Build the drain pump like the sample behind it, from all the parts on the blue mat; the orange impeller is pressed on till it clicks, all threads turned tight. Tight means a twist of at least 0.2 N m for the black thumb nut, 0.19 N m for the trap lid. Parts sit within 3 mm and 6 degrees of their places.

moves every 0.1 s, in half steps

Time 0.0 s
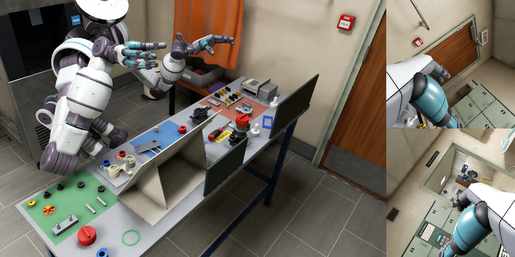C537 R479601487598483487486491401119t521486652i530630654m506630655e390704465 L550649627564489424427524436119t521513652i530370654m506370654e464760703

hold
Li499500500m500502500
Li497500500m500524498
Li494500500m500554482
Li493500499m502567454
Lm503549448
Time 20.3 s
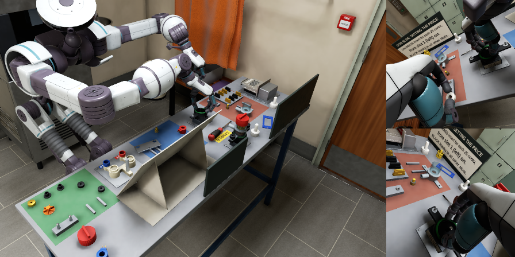C537 R526705569500600498598500481036t521530653i534583655m509589654e425655486 L517694618500600499410500544006t524462633i527426635m509444579e464663740

R500500500t501498500i500505500m500502500
R502498500t500495500i500508500m500504500
R502494498t500494500i500508500
R497478496
R490460490
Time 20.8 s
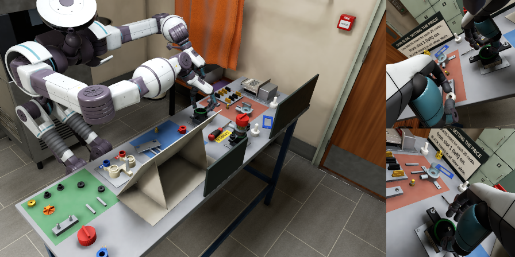C537 R526703568500600498598500481047t521524653i534592654m509592654e425654486 L517694618499600499410500544006t524462633i527426635m509444579e464663740

R473440471504506499500e474470473
R457428450508514498500e453464453
R440428427510522498500e438468439
R429430415511526496500e424474428
R422442408513528495500e415488426
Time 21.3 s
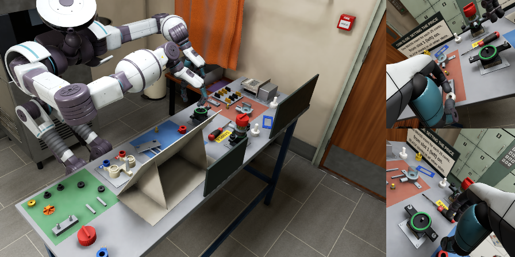C537 R512685552504600506594498465048t521524653i534592654m509592654e412647473 L517694618499600499410500544006t524462633i527426635m509444579e464663740

R421442406515532495500e407490426 L501500496
R419444405515534495500e404488432 L506500468
R417448405515536493500e401492437 L511502436
R418450403515536493500e400496443 L519502404
R418450401516536490500e395498448 L522502383
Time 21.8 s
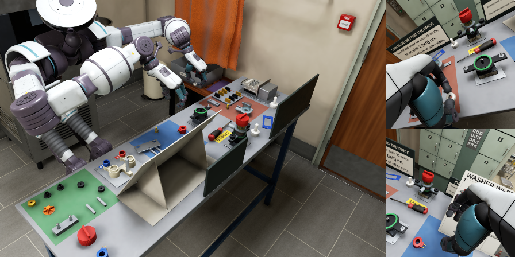C537 R491670528516597517578498437048t521524653i534592654m509592654e386645455 L520694603499600499410499545006t524462633i527426635m509444579e473663730

R418450403514538489500e392496453 L524500370500500498500
R414450403514538489500e389494460 L522502371498500498500
R415450407512536487500e391498466 L520512379
R415446407510534488500e390502470 L518524392
R417450407510534488500e393504477 L513540428
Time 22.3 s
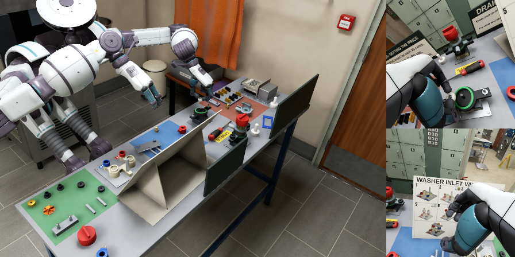C537 R470657503534592520553499415048t521524653i534592654m509592654e357645444 L525698572498600499410499545006t524462633i527426635m509444579e492664700

R417450407508532488500e390502482 L507546464
R420448412506528489500e395504487 L502530491
R424452420504524491500e405504493
R439462433503518493500 L500500502
R457474450501512496500
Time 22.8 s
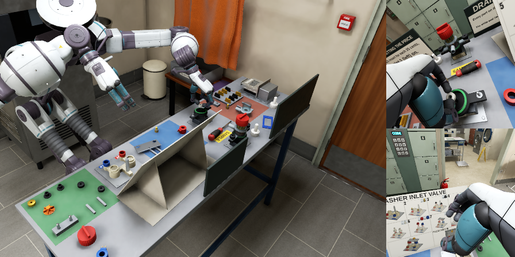C537 R451645482547587516534499406048t521524653i534592654m509592654e331646441 L526703569499600498410500544006t524462633i527426635m509444579e493667696

R480486474 L502502500
hold
hold
Lt502496499
hold
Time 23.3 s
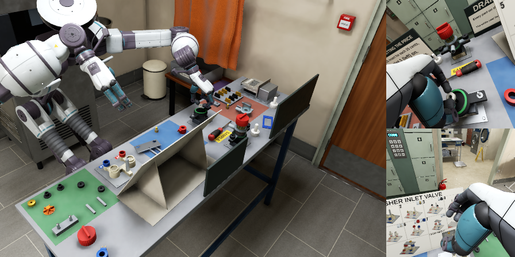C537 R450644480547587516533499405048t521524653i534592654m509592654e327647441 L526703569499600498410500544006t524462633i527426635m509444579e493667696

R500500498t500496501i499506501m500495498
Rt500485502i496518502m499477485
Rt500473501i494528501m499467465
Rt501469499i491528498m500469447
Rt501476497i493520496m501484461
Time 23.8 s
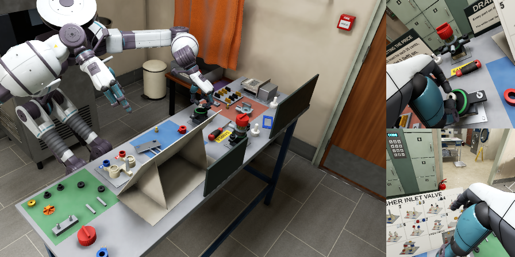C537 R450644480547587515533499405074t521494654i526623655m508555608e327647441 L526703569499600498410500544007t525462634i527427635m509444579e493667696

Ri494510497m501498479
Rt500495499m500500491
Rm500500494
hold
R495502497t500502501i500498501
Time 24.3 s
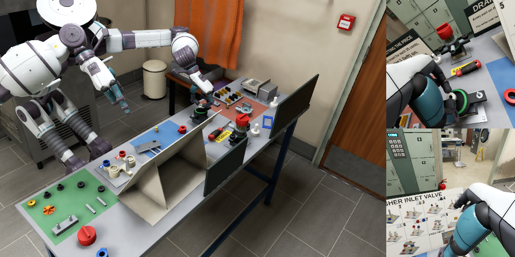C537 R450644480547587515533499405085t522486652i522630653m508555593e327647441 L526703569499600498410500544007t525462634i527427635m509444579e493667696

R480516484t500505502i500495502 L502502500t500495498
R462532467500498500500t500508501i500492502 L504504499
R440550449502496498500t500510501i500490501 L502506498
R428560438502494498500t500510500i500490500 L500506498
R420566431500492498500t499511500i499490500 L498508500
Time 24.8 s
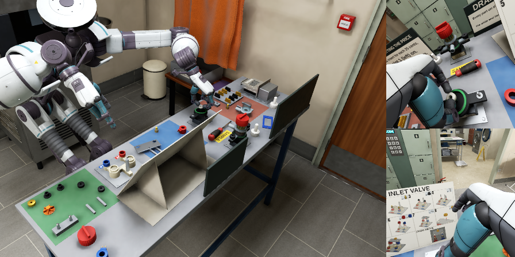C537 R437655468547586517536499407065t522499653i522616655m508554593e308655442 L527704569499600498410500544006t525462634i527427635m509444579e493668696

R420566431500490498500t499511500i499490500 L498508500
R420566431502490500500t500511500i500490500
R420566431502492500500t500511500i500489500
R420566431502492498500t500510500i500489500e374522561
R418566431502490498500t500510500i500489500e385522567
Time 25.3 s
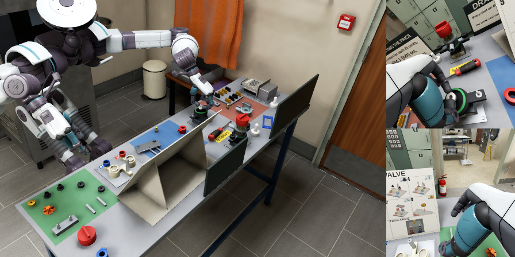C537 R416673450546586522544499410041t521516653i521599655m508554593e272663456 L526705569499600498410500544006t525462634i527427635m509444579e493668696

R420564431502490498500t500509500i500495500e401520566
R420566429500492498500t500508500i500495500
R422568430500492498500t500502500i500496500
R420568431502492500500t500502500
R423568432502492500500t500502500i500496500e449510549
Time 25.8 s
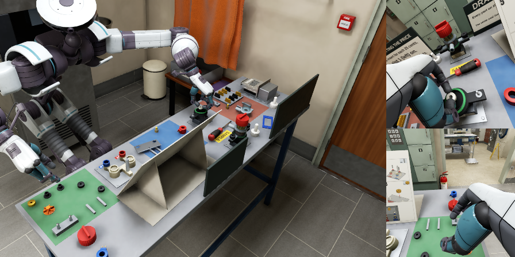C537 R397689434545585526551500414030t521523653i522593655m508554593e249666472 L526705569499600498410500544006t525462634i527427635m509444579e493668696

R423572432500492500500t500501500i500499500e458512544
R430574437500494498500t500501500i500498500e465508538
R438572446500496498500i500500499e474506530
R458564464i500500499e482508520
R477550480i500501500
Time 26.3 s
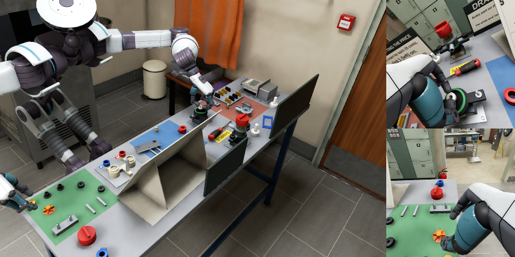C537 R380709419545584529555499417028t521525653i522591654m508554593e240668481 L526705569499600498410500544006t524462634i527427635m509444579e493668696

R492530493i500500501
hold
R500500500
hold
R500500500500498500500 L500502500t500493497i501506497m500500501
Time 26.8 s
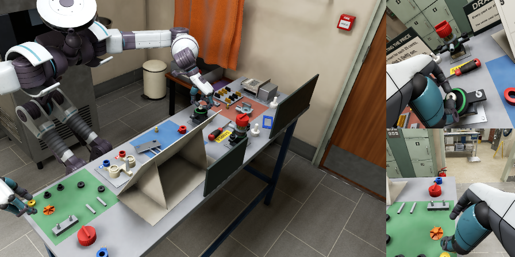C537 R379712418545585529555499417028t521525653i522591655m508554593e240668482 L526705569499600498410500544006t524462634i527427635m509444579e493668696

L500506500t501488495i502510495m500501502
L500510500t502482492i503515492
L500514500i503516491m500501500
L500520500t502481491m500500499
L500524500
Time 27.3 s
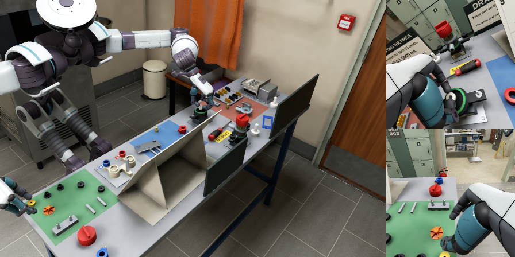C537 R379711419545584529556499417028t521525653i522591655m508554593e240668482 L527706569500600498410501544006t524462634i527427634m509445580e493669696

L500528500m500499499
L500534500
L500534500e498504502
L498532498
L500532498
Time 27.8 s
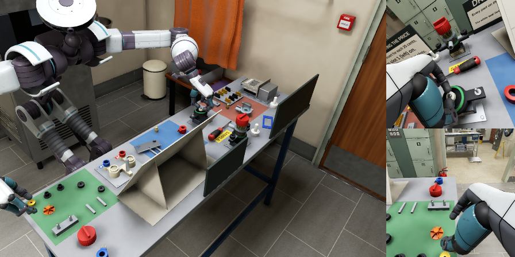C537 R379711419545584529556499417028t521525653i522591655m508554593e240668482 L527709569500600498410501544006t523461632i527426635m509444579e493669697

hold
hold
hold
hold
R518508507500492502500 L500506498500500500500t503484494i503516492
R536518515500484502500 L500500500t502489496i502511495
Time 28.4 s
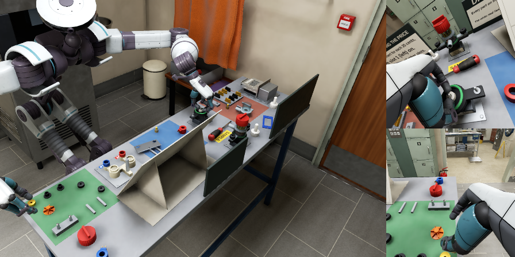C537 R380712419544585530557499418028t521525653i522591655m508554593e241668481 L527710569500600498410501544005t522460633i527426636m509444579e493670697

R545524521500480500500 L500498500t501497499i501504498
R541526520500480500500e525508472 Lt500501499i500500499
R528526515500486500500e520508479 L498494500i500499499
R513528505500494500500e508506490 L498490500t500502500i500498500
R502528502e504502497 L498478500t500502500i500498500m500500501
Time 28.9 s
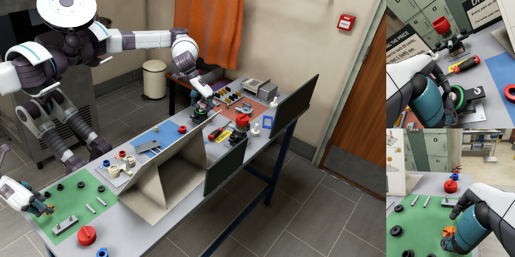C537 R388719423539585536568500427028t521525653i522591655m508554593e247669475 L527709569499600498410500544007t522462632i527425635m509444579e493670697

R500524500t500502500i500497500 L500462500t500504500i499495500m500501503
R498518500t500506500i500494500 L500446500t501507501i499492500m500501507
R500508500i500494500 L502430500i499492500m500500507
Rt500505500i501493500 L500436500t501503501m500500508e503470493
Rt500505500i501493500 L500450500m500500507e502474498
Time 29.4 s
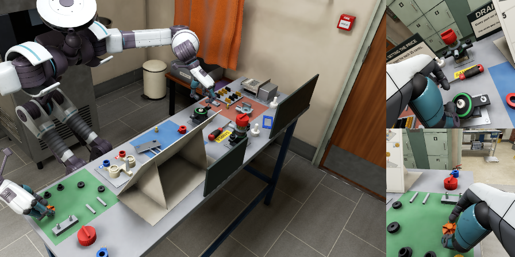C537 R388722424539585536568500427019t521530653i522585655m508554593e247669474 L527695570500600498410501544018t523469633i526416635m509445587e493664696

Ri501493500 L500472502m500501505
Rt500505500i501494500
Rt500505500i501494500 Lm500500501
Rt500505500i501494500
Rt500505500i500494500 Lm500500501
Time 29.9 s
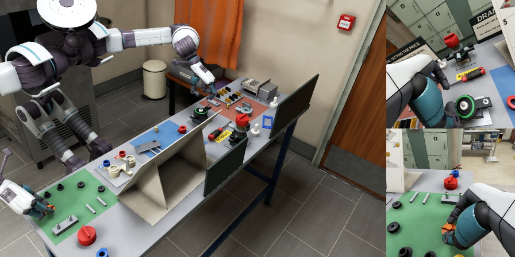C537 R388722424539585536568500427009t521536654i524576656m508554593e247669474 L527691570499600498410500544018t524468633i525415635m509446592e493662696

Rt500502499i500497499
Rt500506498i500494498m500500498
Rt500509497i501492497m500499496
hold
Rt501509498i502491497m500500496
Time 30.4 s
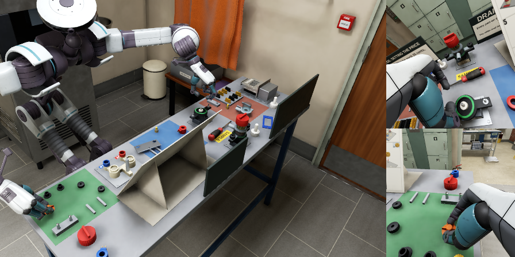C537 R388722424539585536568500427006t521538653i524574655m508554590e247669474 L527691570499600498410500544017t524468633i525415635m509446593e493662696

R500494500m500500496
R500488500m500500496
R500480500m500500496
R500474500
R500470500m500500496
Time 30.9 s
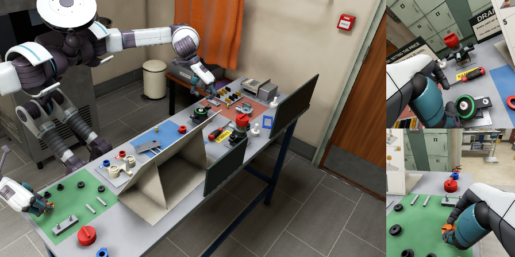C537 R388719423539585536568500427006t522538653i525574655m508554584e246669475 L527691570499600498410500544017t524468633i525415635m509446593e493662696

R500470500
R500480500500498500500m500500496
hold
Rm500501498
hold
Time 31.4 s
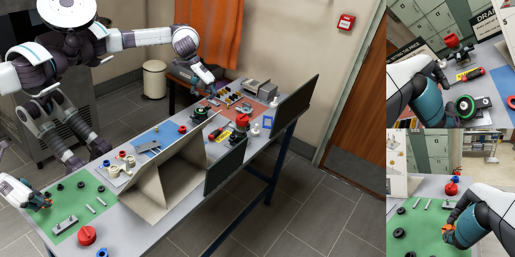C537 R388715424538585536569500427006t522538653i525575655m508554579e247669475 L527691570499600498410500544017t524468633i525415635m509446593e493662696

hold
Lt501503505i499495507
Lt501515515i497482516
Lt500528520i496466518
Lt502535514i498467510
Lt499529504i500475501
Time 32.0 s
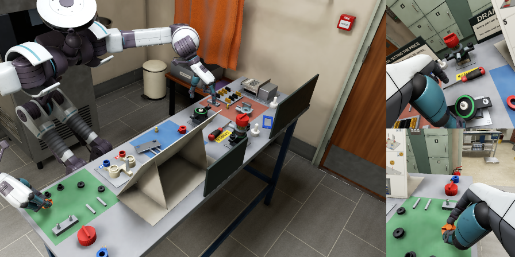C537 R388715424539585536569500427006t522538653i525575655m508555579e247669475 L527691570499600498410500544069t525501654i521378654m509446593e493662696

Lt497517499
Lt496509498
hold
R503496504 L504500501t499496501i499502501
R515476515 L528500515495492503500t500491501i499505501
R531454532500502500500 L556502533489482504500t500489501i499508502
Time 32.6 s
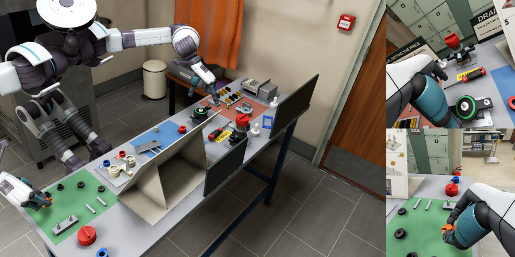C537 R389714424539585536569500427006t522538653i525575655m508555579e247668474 L527691570499600498410500544082t521511653i522372653m509446593e493663696

R555442558e517498482 L586504551479468506500t500489500i500509501
R573442577e529500471 L603504562471456508500t500490500i500510501
R586448586500502500500e545496460 L610504567467450507500t500489500i500510500
R586456588 L610504565464448505500t500489500i500510500
R586460590500502500500 L608506565464446502500t500489500i500511500e480518539
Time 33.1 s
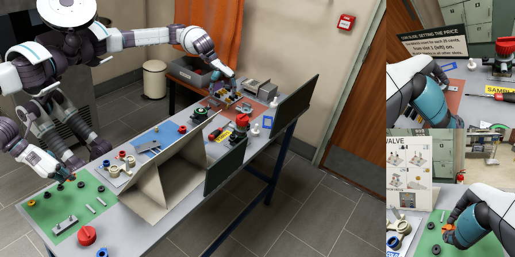C537 R406700442539585535567500426006t522538653i525575655m508555579e256667466 L552692584497597474401500510057t521493653i521387655m509446593e488667708

R589464592500502500500 L606508566465446497500t500491500i500511500e482516532
R589466594500504500500 L601514563468452492500t500497500i500510500e485518526
R589470594 L593522556474458491500t500498500i500504500e488520519
R591472593500502500500 L567536539482472493500t500502500
R591476593500504502500 L537542521491486496500t500497500i500504500m500500499
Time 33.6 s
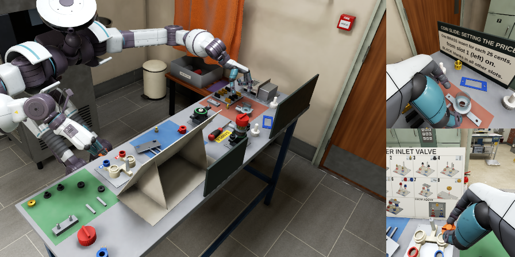C537 R431690468540585533565499424006t522538653i525575655m508555579e279664452 L580696600516585450406498467041t521484653i521400655m509446593e484672714

R591480593 L513530505t500500499i500502500m499500500
R590482596500504500500 Lt500499500
R590482596500504500500e646476463 L500500498t500499500e500502500
R590484596500504500500e654472474 Le500500500
R591486595500504500500e658472483 Lm501500500
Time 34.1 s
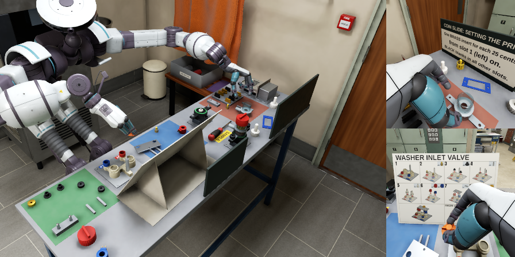C537 R455685493541586532562500421006t522538653i525575655m508555579e316658441 L582700600518584449406499465038t521483653i521402655m508446593e484674714

R592490597e660474495
R591492595500504500500e660474505
R591492595e659476518
R592498597500504498500e657480528
R592500597e653482539
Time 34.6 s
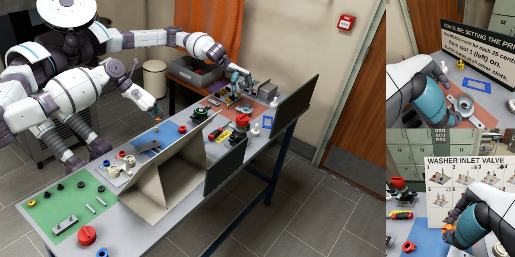C537 R479683519542586531559500419006t522538653i525575655m508555579e359652444 L582700600518584449406499465038t521482653i521402655m509446593e484674714

R591504595500502498500e645484549
R590506596500504498500e639492557
R590510596e634496566
R590514596500502500500e628496573
R589520594500502500500e618500577
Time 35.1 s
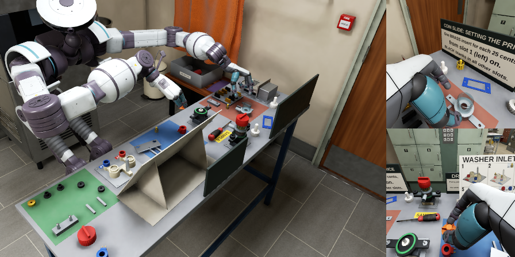C537 R503685544542586530557500418006t522538653i525575655m508555579e395649459 L582700600518584449406499465038t521482653i521402655m509446593e484674714

R589526594500504498500e611508581
R584536587e599510581
R576546578e583518575
R552552554
R530548528
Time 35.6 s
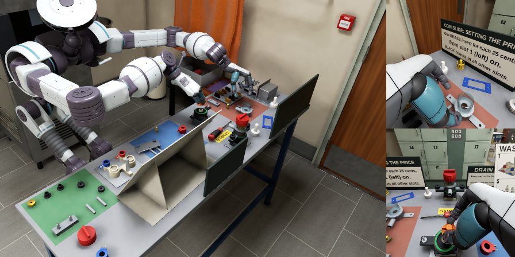C537 R524695566543586528556500417006t522538653i525575655m508555579e419653479 L582700601518584449406499465038t521482653i521402655m509446593e484674714

R510530508
R502510500
hold
hold
hold
